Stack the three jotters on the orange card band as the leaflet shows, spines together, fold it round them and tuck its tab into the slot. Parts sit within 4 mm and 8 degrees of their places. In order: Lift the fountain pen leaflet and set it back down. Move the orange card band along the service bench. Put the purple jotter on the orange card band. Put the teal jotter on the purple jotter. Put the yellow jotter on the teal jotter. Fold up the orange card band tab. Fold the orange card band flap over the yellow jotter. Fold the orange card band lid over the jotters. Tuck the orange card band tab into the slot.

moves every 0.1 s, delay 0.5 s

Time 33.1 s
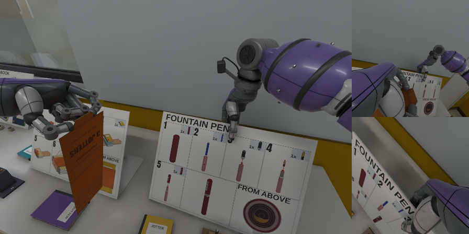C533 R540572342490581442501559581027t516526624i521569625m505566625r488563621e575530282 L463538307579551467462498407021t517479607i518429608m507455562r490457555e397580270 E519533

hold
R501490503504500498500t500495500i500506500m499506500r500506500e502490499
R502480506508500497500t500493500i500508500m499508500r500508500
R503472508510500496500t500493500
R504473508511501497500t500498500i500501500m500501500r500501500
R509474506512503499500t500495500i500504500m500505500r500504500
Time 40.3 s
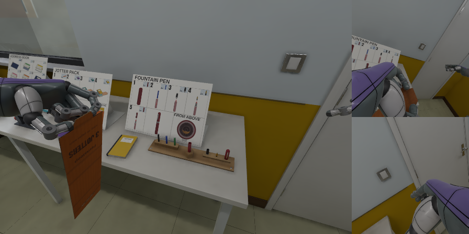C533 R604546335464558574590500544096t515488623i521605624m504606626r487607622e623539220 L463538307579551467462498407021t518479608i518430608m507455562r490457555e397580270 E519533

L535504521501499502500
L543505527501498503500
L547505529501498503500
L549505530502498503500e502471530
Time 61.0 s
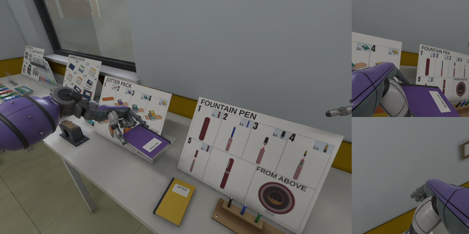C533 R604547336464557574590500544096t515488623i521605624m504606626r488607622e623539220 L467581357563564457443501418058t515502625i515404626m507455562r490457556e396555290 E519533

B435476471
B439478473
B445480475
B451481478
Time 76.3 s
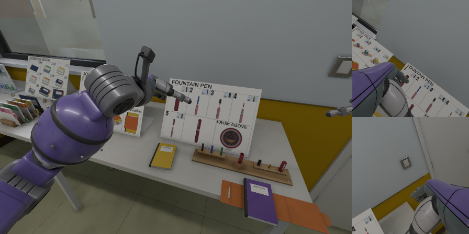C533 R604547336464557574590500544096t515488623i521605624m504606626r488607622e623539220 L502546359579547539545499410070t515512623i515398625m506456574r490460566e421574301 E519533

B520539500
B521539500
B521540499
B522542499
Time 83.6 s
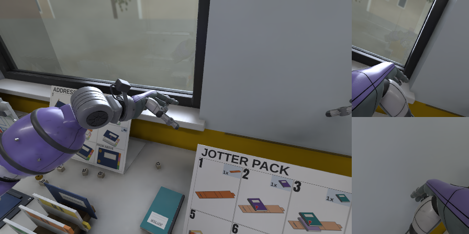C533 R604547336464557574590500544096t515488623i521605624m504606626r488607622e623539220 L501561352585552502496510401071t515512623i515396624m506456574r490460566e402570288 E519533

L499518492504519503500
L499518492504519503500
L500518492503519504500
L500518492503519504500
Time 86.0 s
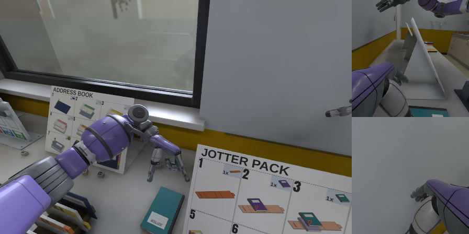C533 R604547336464558574590500544096t515488623i521605624m504606626r487607622e623539220 L496606330501579439401508510071t515512623i515396624m506456574r490460566e430575304 E519533

hold
hold
hold
hold
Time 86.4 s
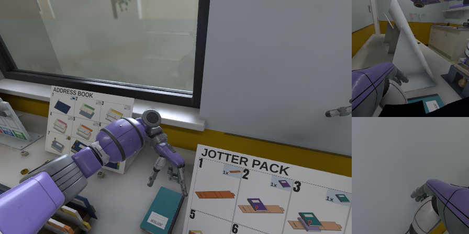C533 R604547336464558574590500544096t515488623i521605624m504606626r487607622e623539220 L495613326483582445406503533071t515512623i515396624m506456574r490460566e437576306 E519533

hold
hold
L500500499
hold
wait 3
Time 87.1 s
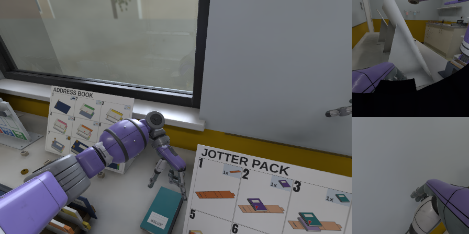C533 R604547336464557574590500544096t515488623i521605624m504606626r487607622e623539220 L495614325480582446407502537071t515512623i515396624m506456574r490460566e438576306 E519533

E499502
E494517
E486539
E480555
E481551
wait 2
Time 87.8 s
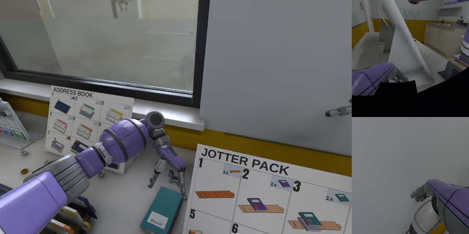C533 R604547336464557573590500544096t515488623i521605624m504606626r487607622e623539221 L495614325480582446407502537071t515512623i515396624m506456574r490460566e438576306 E519533

hold
hold
hold
hold
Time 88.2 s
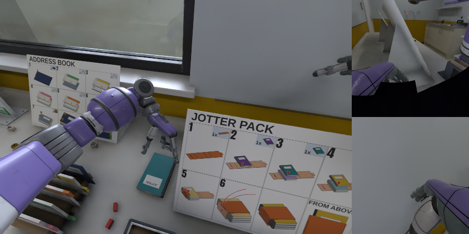C544 R596543345459557571586500550096t515488623i521605624m504606626r487607622e623535231 L488610326484582445405502530071t515512623i515396624m506456574r490460566e432572303 E515544

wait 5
L500509500
L500519500
L500527500
L500527500
L500523500
L500517500
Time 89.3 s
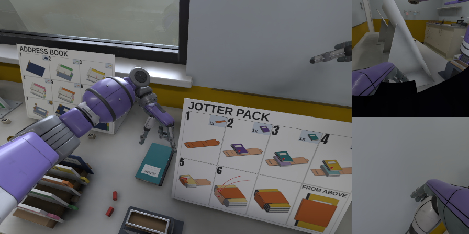C546 R595542347458557570586500552096t515488623i521605624m504606626r488607622e623534233 L487610327485582445404502529071t515512623i515396624m506456574r490460566e431571303 E514546

L500510500
hold
hold
Lt500492502i500503501
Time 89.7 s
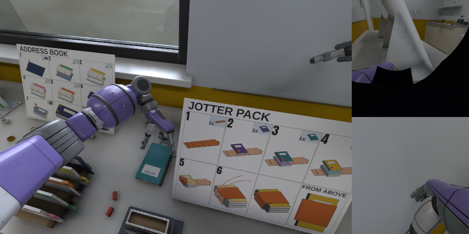C546 R595542347458558570586500551096t515488623i521605624m504606626r488607622e623534233 L487619327485582444404502529071t515512623i515396624m506456574r490460566e434574302 E514546

Lt500490502i500508501
Lt500491501i500510501
Lt500494500i500503500
Lt500492502i500503501
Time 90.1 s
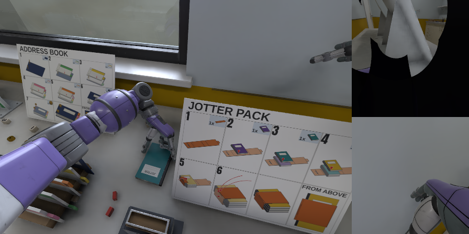C546 R595542347458557570586500552096t515488623i521605624m504606626r488607622e623534233 L487624327485582445404502529071t515512623i515396624m506456574r490460566e436575301 E514546

Lt501476503i501518503m501500497r500500498
Lt501463500i501536502r500500497
Lt501460498i502540500m500500497
Lt501460498i502541500m500500497r500500497
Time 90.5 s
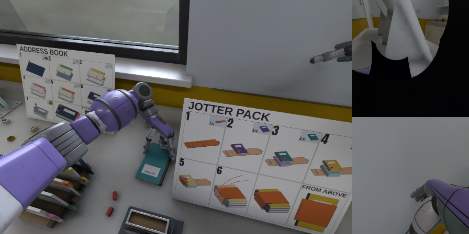C546 R595542347458557570586500552096t515488623i521605624m504606626r488607622e623534233 L486624327485582445404502529061t515505624i515402626m506456574r490460566e435575301 E514546

Lm500500497r500500497
Lm500500497
R499499500 L500499500m500500497r500500497
R491495497502500501500 L500489500
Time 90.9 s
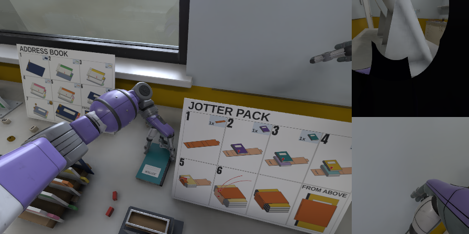C546 R595542347458557570586500552096t515488623i521605624m504606626r488607622e623534233 L486623327485582445404502529057t515502625i515403626m507456571r490460563e435575302 E514546

R482489494504500502500 L499478501m500500497r500499497
R471483490506500504500 L495465506500496500500e484488504
R463479488507500505500 L489457511500490500500i501541499m500500497e477484503
R460478487507500504500 L483452516500485500500t503461497m500499498r500499499
R461478488507500504500 L479449519500483500500
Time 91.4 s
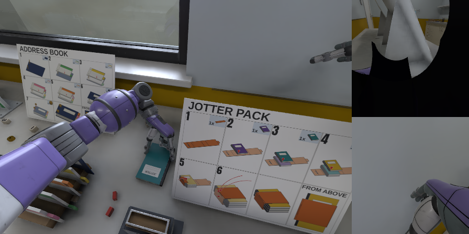C546 R595542347458558570586500551096t515488623i521605624m504606626r487607622e623534233 L486623327485582445404502529057t515501625i516403626m506456568r490460560e435575301 E514546

R469483491506500504500 L478449520499482500500
R478487493504500503500 L478448520499482500500t503459497r500499499
R489494496 L479449519500482500500
R496498499 L479449519500482500500
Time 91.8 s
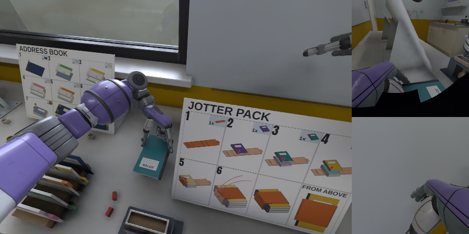C546 R584536343455550574586500551096t515488623i521605624m504606626r487607622e623534234 L484611329488582444403502523057t514501625i516403626m506456564r490459557e429571302 E514546

L478449519499482500500
R500500500 L478449519499482500500
L478449519500481500500t501460498e485474500
L479449519500481500500
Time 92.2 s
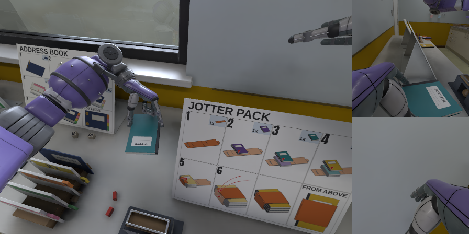C546 R571528339454541578586500551096t515488623i521605624m504606626r488607622e622534239 L477590337502582443400502498058t515502625i514404626m506455563r490458556e419563302 E514546

L479450519500482500500
L481454517500484500500
L484462514500487500500
R500500500501500500500 L489473510500490500500
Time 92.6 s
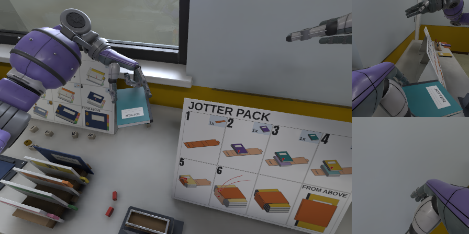C546 R570527339453541578586500551096t515488623i521605624m504606626r488607622e621534240 L468569345517582445404501473058t515502625i514403626m506455563r490457556e412555302 E514546

L494486505
hold
hold
hold
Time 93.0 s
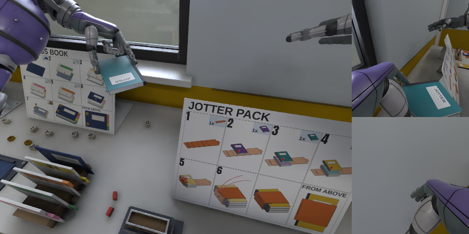C546 R570527339453541578586500551096t515488623i521605624m504606626r488607622e621534240 L460549353530582451414501449058t515502625i514404626m506455563r490457556e409544303 E514546

hold
B499498500
B498497501
B496495501
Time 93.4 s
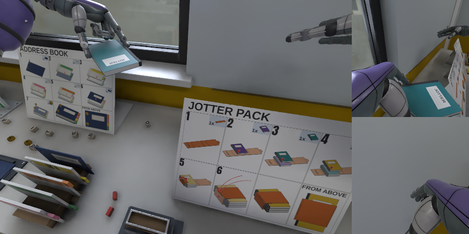C546 R570528339453541579586500551096t515488623i521605624m504606626r488607622e621534240 L457541355534582454419501442058t515502625i514404626m506455563r490457556e408541303 E514546

B495494501
B494492502
Lt501459497 B494490503
B492488503
B491487503
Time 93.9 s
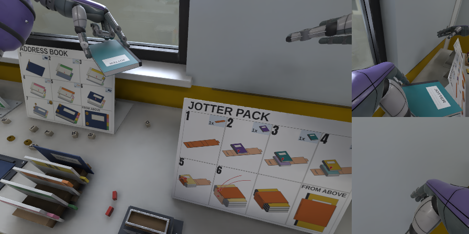C546 R570527339453541579586500551096t515488623i521605624m504606626r488607622e621534239 L457542355534582454419501442058t515502625i514404626m506455563r490457556e409541303 E514546

B490485503
B489483503
B488482504
B486481504
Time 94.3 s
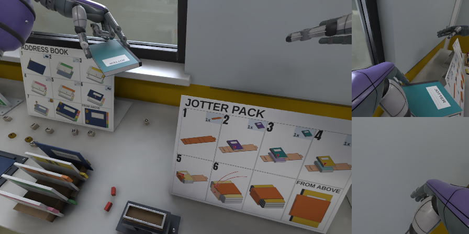C546 R570527339453541579586500551096t515488623i521605624m504606626r488607622e622534240 L457542355534582454419501442058t515502625i514404626m506455563r490457556e409541303 E514546

B485479505
B484478505
B484476506
B483474506
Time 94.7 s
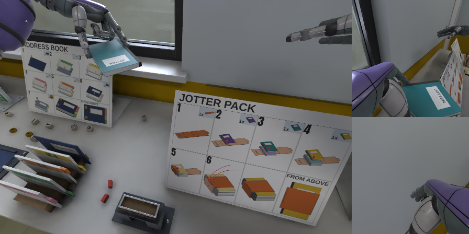C546 R570527339453541579586500551096t515488623i521605624m504606626r488607622e622534240 L458542355534582454419501442058t514502625i514404626m506455563r490457556e409541303 E514546

B482473506
B480472506
B480471506
B479469507
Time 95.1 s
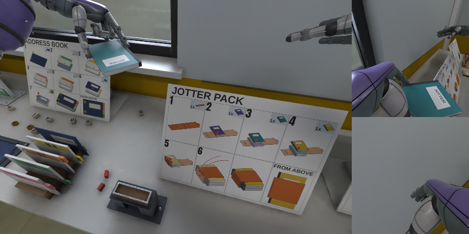C546 R570527339453541579586500551096t515488623i521605624m504606626r488607622e622534240 L457542355534582454419501442058t514502625i514404626m506455563r490457556e409541303 E514546

B478468507
B477466508
B476466508
B476465508
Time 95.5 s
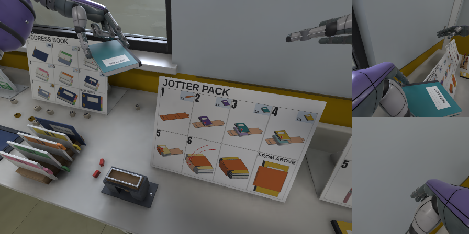C546 R570528339453541579586500551096t515488623i521605624m504606626r488607622e621534240 L457542355534582454419501442058t514502625i514404626m506455563r490457556e408541303 E514546

B476464508
B475463508
B474462508
B473461509
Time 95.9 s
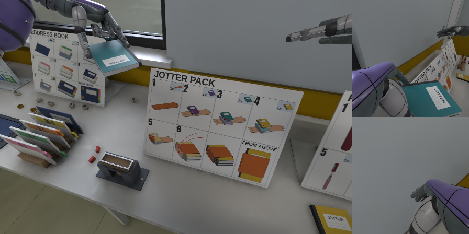C546 R570528339453541579586500551096t515488623i521605624m504606626r488607622e621534240 L457542355534582454419501442058t514502625i514404626m506455563r490457556e408541303 E514546

B473460509
B472459509
R501500500 B472459509
B471458510
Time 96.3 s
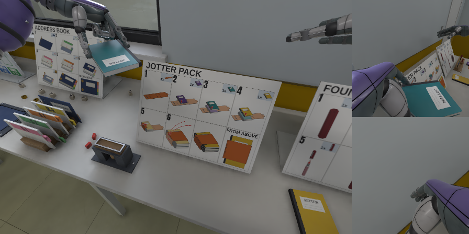C546 R570527339453541579586500551096t515488623i521605624m504606626r488607622e621534240 L457542355534582454419501442058t514502625i514404626m506455563r490457556e408541303 E514546

B471457510
B471458509
B471457509
B470457510
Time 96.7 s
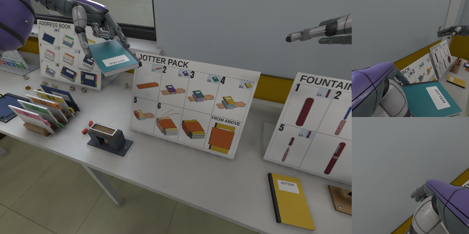C546 R570527339453540579586500551096t515488623i521605624m504606626r488607622e621534240 L457542355534582454419501442058t514502625i514404626m506455563r490457556e408541303 E514546

B470456510
B469456510
B470456510
B470455510
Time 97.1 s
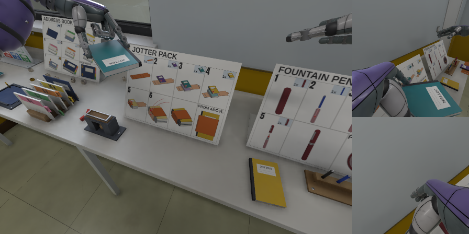C546 R570527339453540579586500551096t515488623i521605624m504606626r488607622e621534240 L457541355534582454419501442058t514502625i514404626m506455563r490457556e408541303 E514546

B471456510
B470456510
B470456510
B470457509
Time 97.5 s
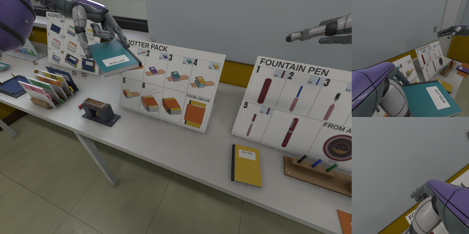C546 R570527339453540579586500551096t515488623i521605624m504606626r488607622e621534240 L457541355534582454419501442058t514502625i514404626m506455563r490457556e408541304 E514546

B470457510
B470457510
B471457510
B472458509
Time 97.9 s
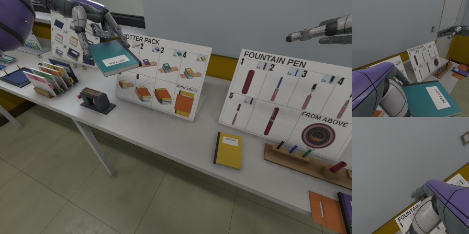C546 R570527339453541579586500551096t515488623i521605624m504606626r488607622e621534239 L457542355534582454419501442058t514502625i514404626m506455563r490457556e408541303 E514546

B472458509
B471458509
B472459509
B473460509
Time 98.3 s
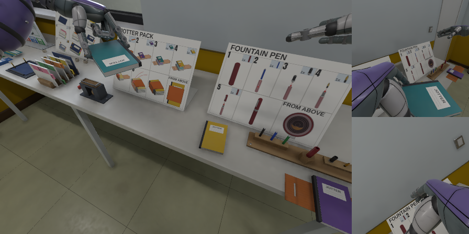C546 R570527339453541579586500551096t515488623i521605624m504606626r488607622e621534240 L457542355534582454419501442058t514502625i514404626m506455563r490457556e408541303 E514546

B473461509
B473462509
B474463508
B475463508
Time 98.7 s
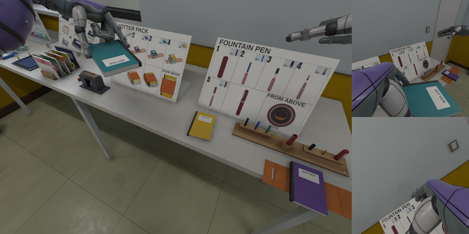C546 R570527339453541579586500551096t515488623i521605624m504606626r488607622e621534239 L457542355534582454419501442058t514502625i514404626m506455563r490457556e408541303 E514546

B476464508
B477466508
B477467508
B478468507
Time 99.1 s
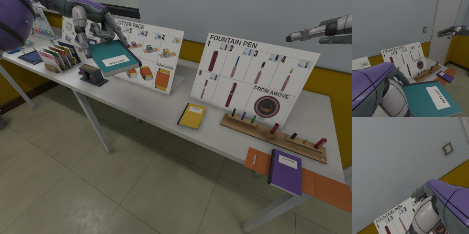C546 R570527339453541579586500551096t515488623i521605624m504606626r488607622e621534240 L457542355534582454419501442058t514502625i514404626m506455563r490457556e408541303 E514546

B479470507
B480470506
B481472506
B482473506
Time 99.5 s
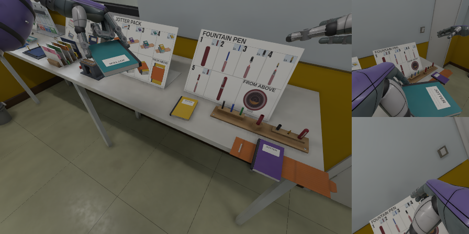C546 R570527339453541579586500551096t515488623i521605624m504606626r488607622e621534240 L457542355534582454419501442058t514502625i514404626m506455563r490457556e408541303 E514546

B483475506
B484476505
B484478505
B485479505
